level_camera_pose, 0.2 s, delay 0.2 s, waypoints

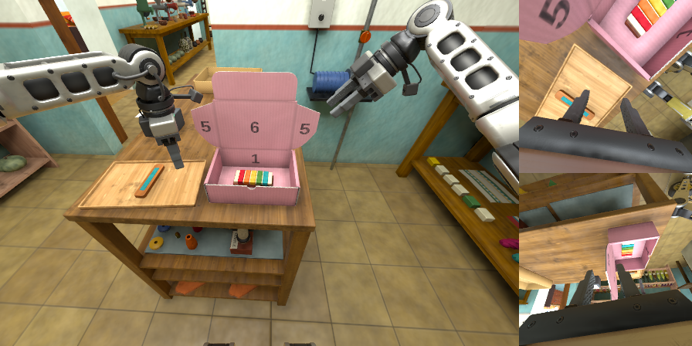R 189 211 471, -60 79 13, -5 12 -99, 40. L -210 306 390, 1 100 0, 42 0 -91, 56. Base. Head 0 43. Camera 427, 0 68 73, 100 0 0
R547553368440579513495512401040 L447577348501600500542500409056 B500500500 E500500

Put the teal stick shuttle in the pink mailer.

R547553368441579513495512401040 L429584352500600500588500452056 E499500
